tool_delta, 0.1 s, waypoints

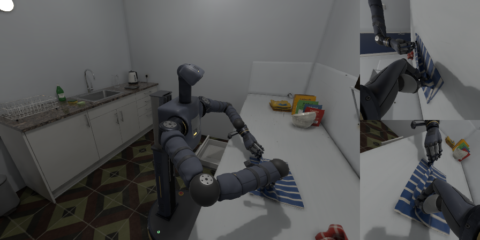R 384 613 585, -2 100 1, 40 -1 92, 0, tips 13 40 124, 20 45 124, 5 51 126, -12 47 122, -28 49 109. L 468 601 815, 69 65 -34, 39 7 92, 0, tips 15 -42 124, 23 -53 127, 3 -46 125, -12 -47 122, -28 -49 109. Base. Camera 1525, -1 41 91, 100 1 0

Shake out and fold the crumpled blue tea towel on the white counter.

R505500504t506528487i499487494m500491496r500500500l500500500 L507501499500500500500t506462478i495527487m503510494r500499500l500499500
